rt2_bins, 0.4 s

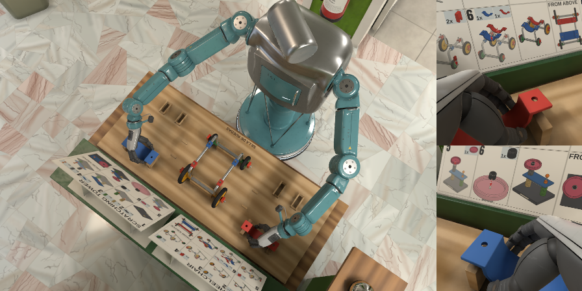R 718 -298 48, 0 59 -81, 100 0 0, 54, tips 15 11 124, 21 80 125, 4 81 125. L 718 263 55, 0 -59 -81, -100 -1 0, 32, tips 15 -23 124, 21 -70 125, 4 -70 125. Base. Camera 989 269 1808, -26 -18 -95, -59 81 1

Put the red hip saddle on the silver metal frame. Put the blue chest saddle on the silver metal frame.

0 122 130 157 128 128 128 151 128 128 128 128 128 128 128 128 128 122 109 178 130 129 126 208 128 128 128 128 128 128 128 128 128 128 128 128
